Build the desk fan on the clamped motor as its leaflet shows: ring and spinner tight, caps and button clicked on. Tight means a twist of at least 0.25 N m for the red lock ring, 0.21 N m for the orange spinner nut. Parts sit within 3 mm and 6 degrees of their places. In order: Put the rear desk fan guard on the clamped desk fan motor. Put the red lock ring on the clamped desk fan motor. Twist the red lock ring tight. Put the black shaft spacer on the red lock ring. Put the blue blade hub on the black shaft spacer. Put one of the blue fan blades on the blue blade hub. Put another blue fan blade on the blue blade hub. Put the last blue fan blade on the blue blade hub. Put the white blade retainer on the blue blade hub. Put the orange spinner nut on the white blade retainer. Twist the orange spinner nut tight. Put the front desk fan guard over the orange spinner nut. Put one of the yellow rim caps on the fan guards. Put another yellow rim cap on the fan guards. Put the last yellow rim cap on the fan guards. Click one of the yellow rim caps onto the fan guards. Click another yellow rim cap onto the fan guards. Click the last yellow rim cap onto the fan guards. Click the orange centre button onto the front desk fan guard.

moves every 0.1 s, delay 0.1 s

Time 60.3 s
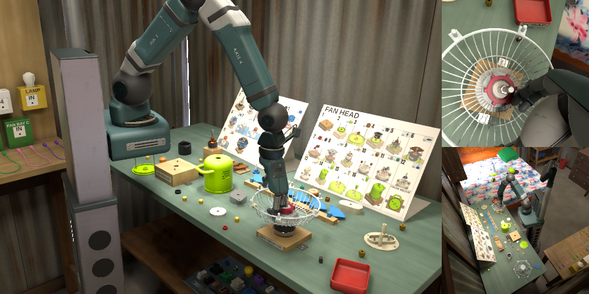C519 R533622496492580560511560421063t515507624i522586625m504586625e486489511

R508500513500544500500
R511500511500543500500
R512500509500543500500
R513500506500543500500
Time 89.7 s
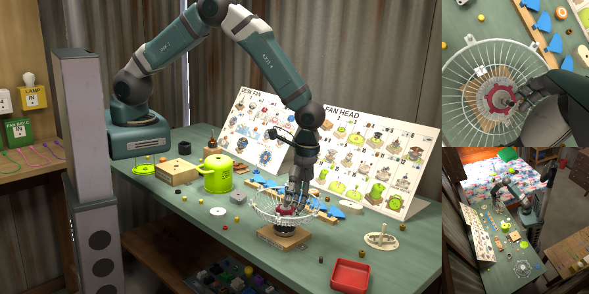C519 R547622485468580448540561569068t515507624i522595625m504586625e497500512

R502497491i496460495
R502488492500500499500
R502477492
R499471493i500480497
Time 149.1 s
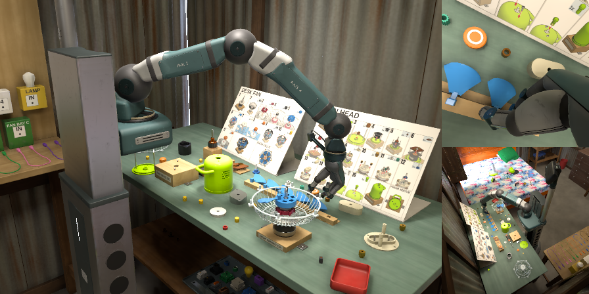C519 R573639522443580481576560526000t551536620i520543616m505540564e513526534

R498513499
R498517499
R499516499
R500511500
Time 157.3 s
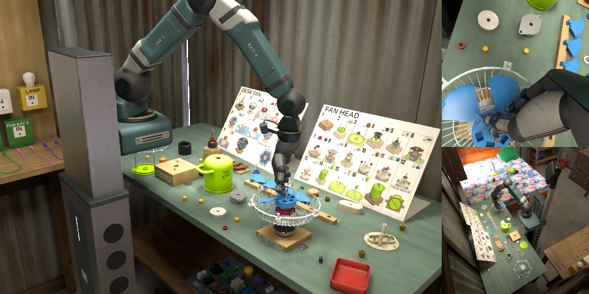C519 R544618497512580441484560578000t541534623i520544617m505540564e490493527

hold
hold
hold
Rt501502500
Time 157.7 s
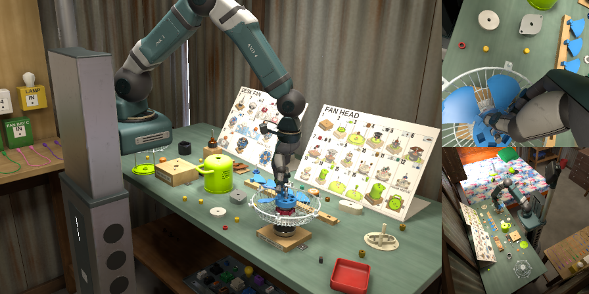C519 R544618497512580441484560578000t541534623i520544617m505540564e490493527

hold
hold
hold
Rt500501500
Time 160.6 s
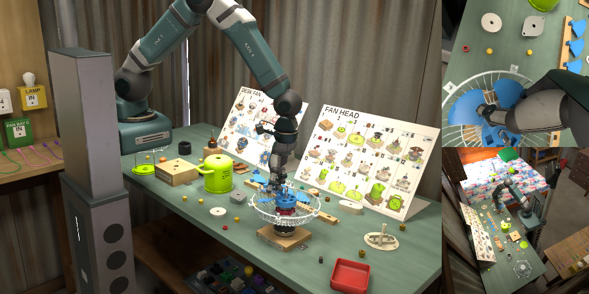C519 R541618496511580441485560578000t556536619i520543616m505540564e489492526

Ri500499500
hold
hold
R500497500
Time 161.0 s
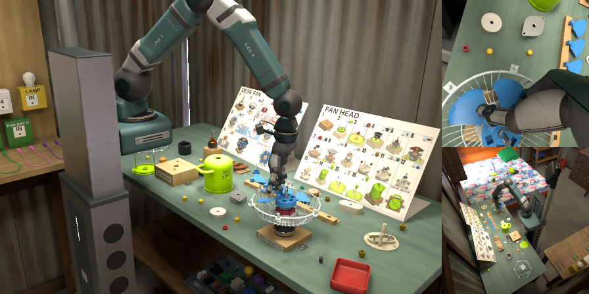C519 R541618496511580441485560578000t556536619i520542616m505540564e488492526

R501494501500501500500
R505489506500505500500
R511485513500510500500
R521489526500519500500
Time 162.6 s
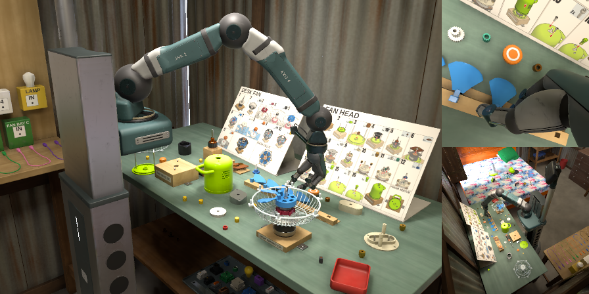C519 R563638535443580480575560527000t556536619i520542616m505540564e509516540

R500501500
hold
R500500500500500500500
hold
R499503499
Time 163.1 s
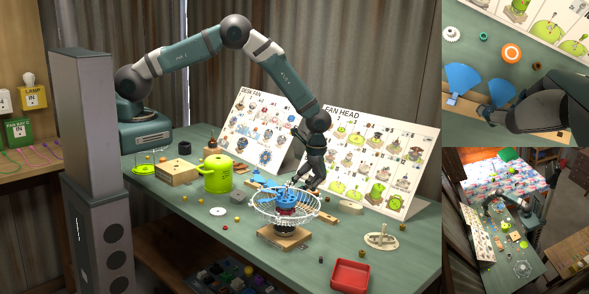C519 R563638535443580481576560526000t556536619i520542616m505540564e509516540

R499508500
R500514500
R500518500
R499516499
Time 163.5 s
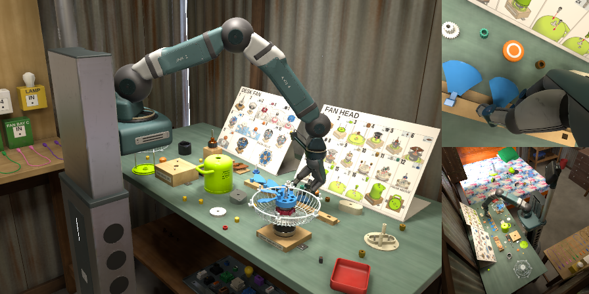C519 R562643535443580481575560526000t556536619i520542616m505540564e511520540

R499511499
R500507500
R500505500
hold
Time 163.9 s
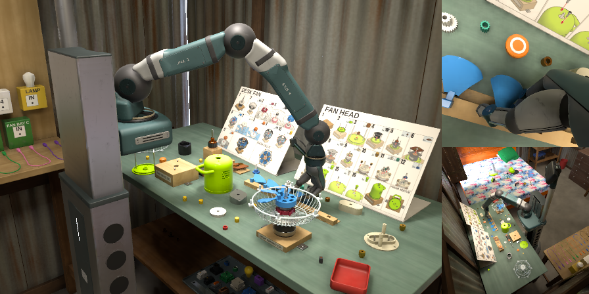C519 R562647535443580481576560526000t556536619i520542616m505540564e512523540

hold
hold
R500500501t498500501
R499500502
Rt498500501
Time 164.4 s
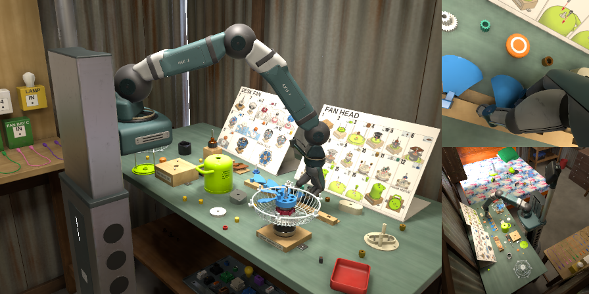C519 R562647535443580481576560526000t554536620i520542616m505540564e512523540

Rt498500501
Rt498500501
hold
Rt496498502
hold
Rt496498502
Rt496498502
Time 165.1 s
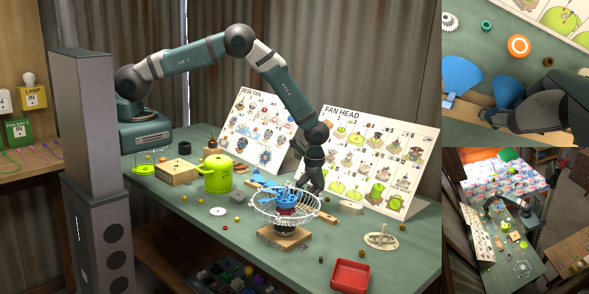C519 R562647535443580481576560526000t550534622i520542616m505540564e512522540

Ri500499500
Rt496498501
Rt496498501
Rt496498501
Rt496499501
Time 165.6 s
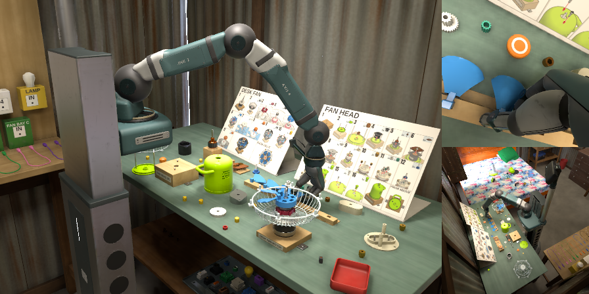C519 R562647535443580481576560526000t544531625i520541616m505540564e512522540

Rt496499501
hold
Rt496499501
hold
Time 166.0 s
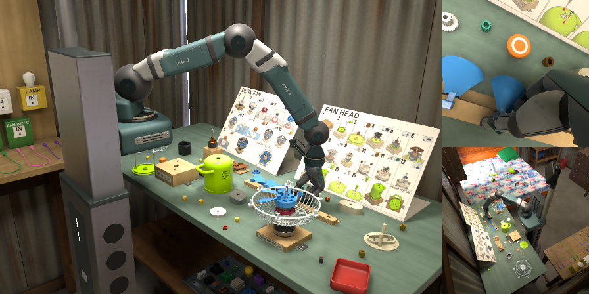C519 R562647535443580481576560526000t542530625i520541616m505540564e512522540

hold
hold
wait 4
R500498500
R500495500
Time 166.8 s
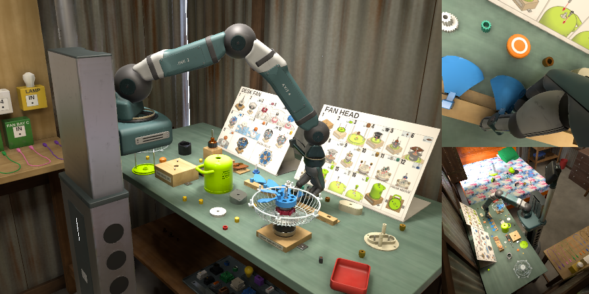C519 R562647535443580481576560526000t542529626i520541616m505540564e512522540

R499492501
R499489501
R500486500
R500483500
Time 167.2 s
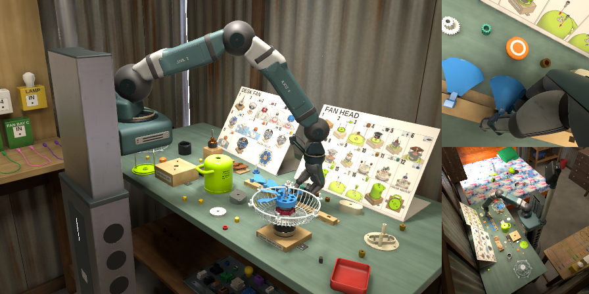C519 R562643535443580481576560526000t541528626i520541616m505540564e511519540

R500481500t496499501
R500485500
R500491500t496499501
Rt496499501
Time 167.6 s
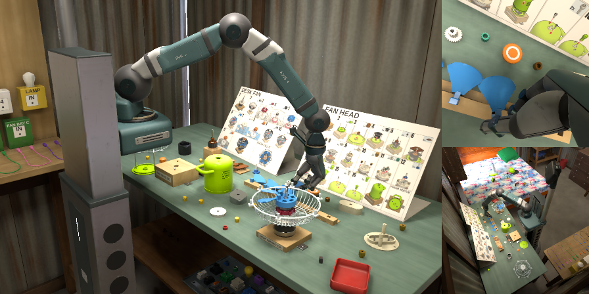C519 R562637535443580481576560526000t538526627i520541616m505540564e509515541

Rt496499501
Rt496499501
hold
R500499500
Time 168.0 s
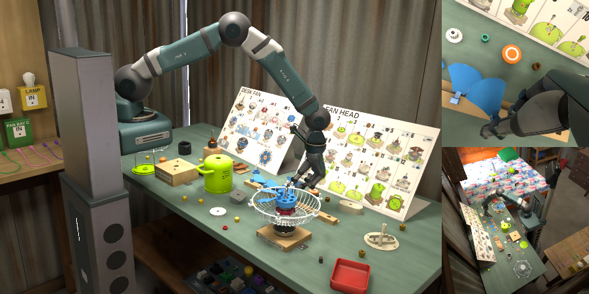C519 R562636535443580481576560526004t535522628i520541616m505540564e509515541

R500495498
R499489495500499500500
R498476488
R497464479500499500500
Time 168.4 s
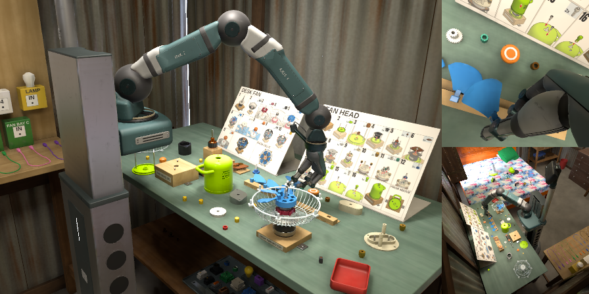C519 R562633534443580480575560526004t534522628i520541616m505540564e506511539

R494458468500500500500
R491459460500501500500
R488466453500503501500
R486475450500504501500
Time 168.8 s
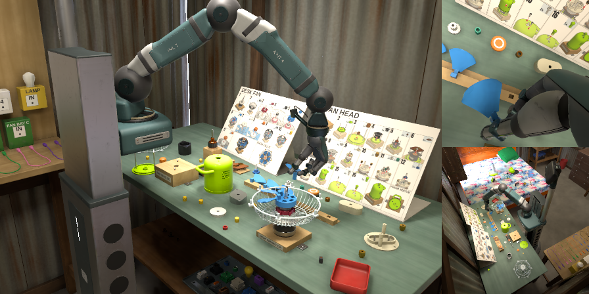C519 R559615519444580480576560526004t534522628i520541616m505540564e498501532

R485486452500504500500
R484495457500504500500
R486503467
R491506477500502501500
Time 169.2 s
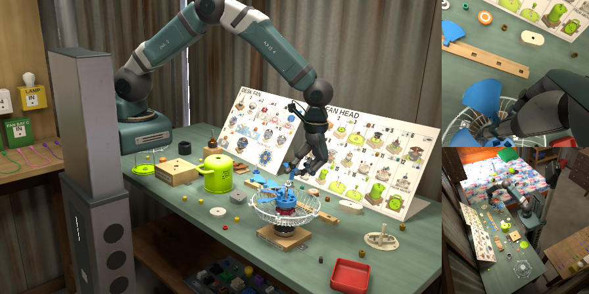C519 R551610499442580484577560521004t534522628i520541616m505540564e494499523

R495506487
R497504494
hold
hold
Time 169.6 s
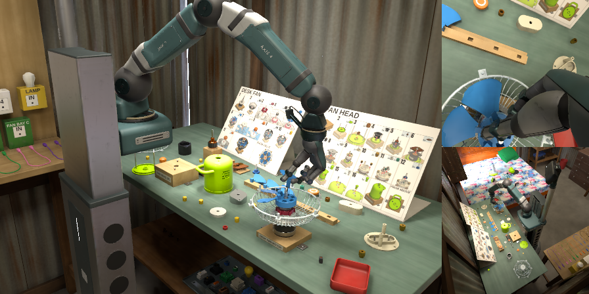C519 R549613494441580485577560520004t534522628i520541616m505540564e494500521

hold
R500503498500503500500
R499506496500507500500
R498509495500509500500
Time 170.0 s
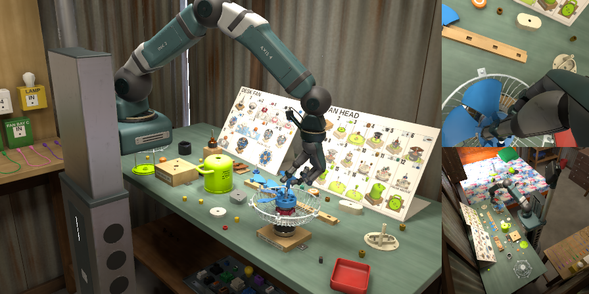C519 R549614493441580488578560516004t534522628i520541616m505540564e494501520

R498510495500510499500
R499508497
R500505499500502500500
hold
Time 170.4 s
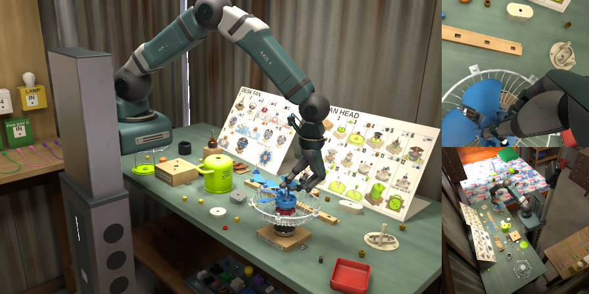C519 R549617492440580493579560509004t534522628i520541616m505540564e495502519

R500502500
hold
R500501500
hold
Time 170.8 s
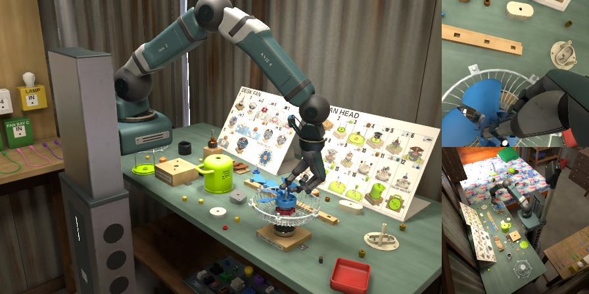C519 R549618492440580494579560509004t534522628i520541616m505540564e495503519

hold
hold
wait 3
R499501501
hold
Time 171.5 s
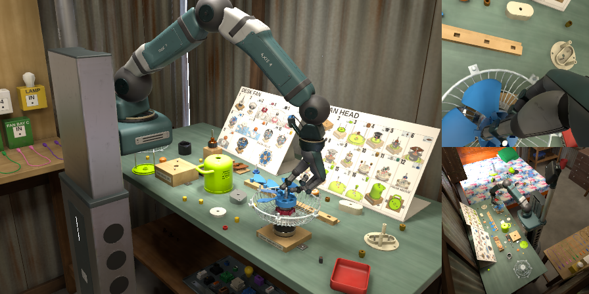C519 R548618492440580494579560509004t534522628i520541616m505540564e495503519

R499501501
hold
hold
Rt502501500
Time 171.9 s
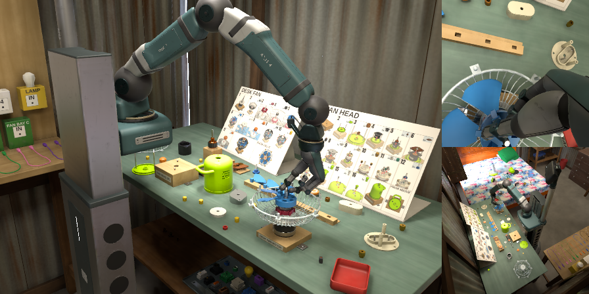C519 R548618492440580494579560509003t534523628i520541616m505540564e495503519

hold
Rt502500500
Rt503500500
hold
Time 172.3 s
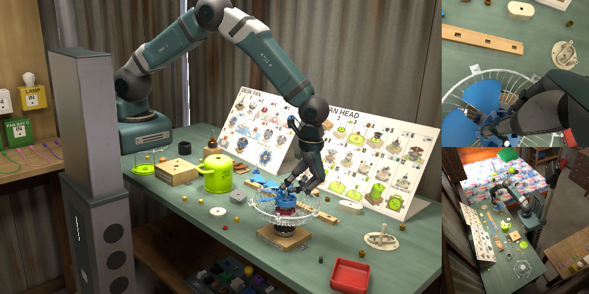C519 R548618492440580494579560509002t537523627i520541616m505540564e495503519

Rt503500500
Rt503500500
hold
Rt503500500
Rt503499499
hold
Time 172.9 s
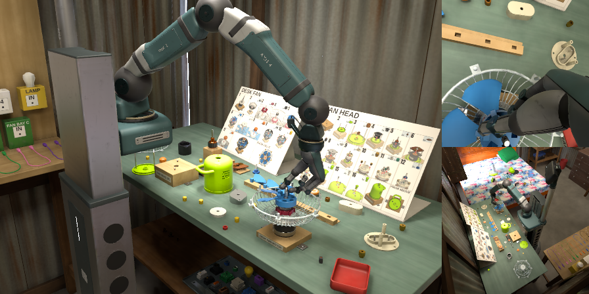C519 R548618492440580494579560509002t541523627i520541616m505540564e495503519

Rt501500500
Rt497500501
Rt499500501
Rt502500500
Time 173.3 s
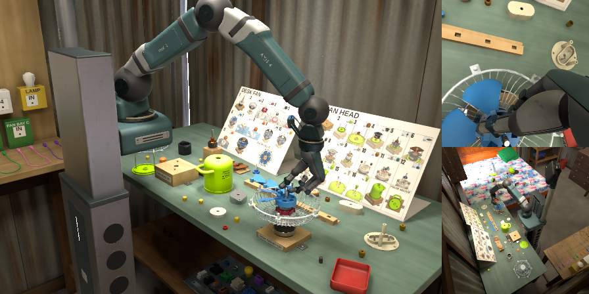C519 R548618492440580494579560509003t541523627i520541616m505540564e495503519

Rt514501497
hold
hold
hold
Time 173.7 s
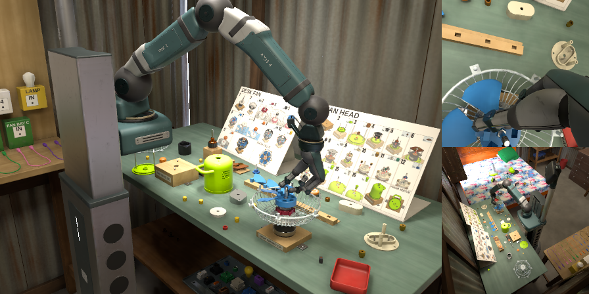C519 R548618492440580494579560509002t553524624i520541616m505540564e495503519

hold
R501499500t500499500
R501495500
R500492501
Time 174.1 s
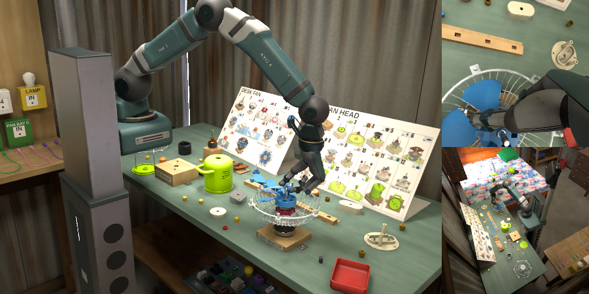C519 R548618492440580494579560509002t554524623i520541616m505540564e495503519

R496493504500499500500
R493496506
R494501506
R496505504
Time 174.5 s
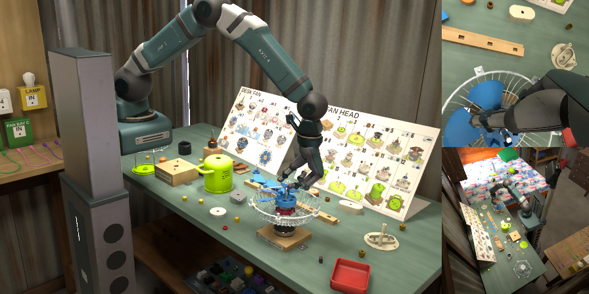C519 R547616494440580493579560509002t554523623i520541616m505540564e493500520

R498506501
R499505500
hold
hold
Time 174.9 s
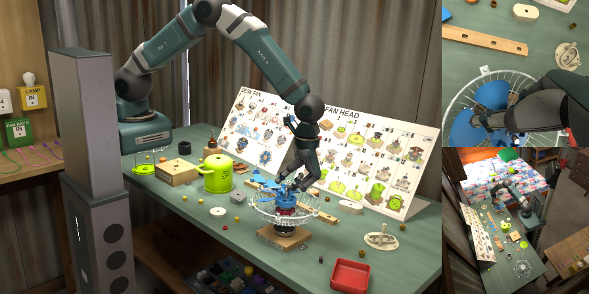C519 R546618495440580493579560509002t554523623i520541616m505540564e494501520

hold
R500498500
R500495500
R500489500
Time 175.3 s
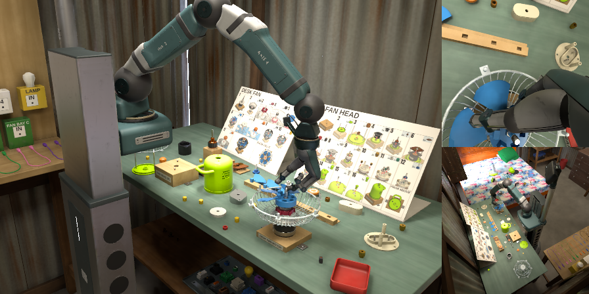C519 R546617495440580493579560509002t554523623i520541616m505540564e494500520

R500485500
R500488500
R500493500
R500496500
